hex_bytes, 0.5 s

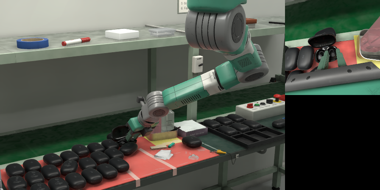R -42 607 1561, -42 74 52, 78 0 62, 24. Camera 639, 0 27 96, 100 0 0

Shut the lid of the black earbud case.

8537FF79A800800800C85
